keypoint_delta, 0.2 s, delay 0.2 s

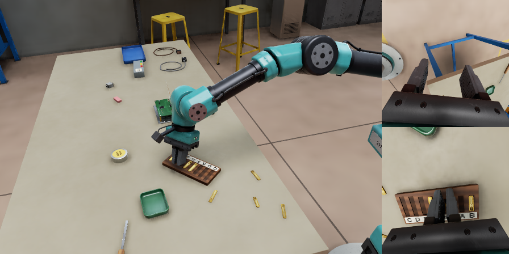R -66 624 727, -17 95 -27, -83 1 56, 8. L 284 514 262, -31 94 -14, -95 -30 9, 59. Camera 668, -3 57 82, 100 5 0

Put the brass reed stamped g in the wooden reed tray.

R496508505492501506505501498 L500500500
